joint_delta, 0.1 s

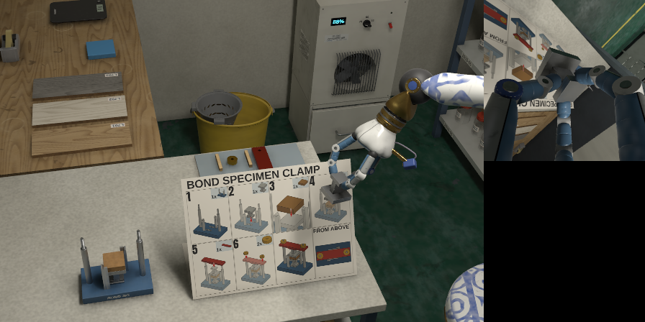R joints 39 -4 16 106 33 58 -66, 501 -57 356, 51 27 -82, 70 42 57, 27, tips 0 -13 144, 21 10 145, -25 13 145. Torso joints 548. Base. Camera 651 1109 1362, 5 -77 -64, -100 -8 2

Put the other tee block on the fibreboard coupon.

R500499501500500500501485t501508496i470493484m530491484 B502507493
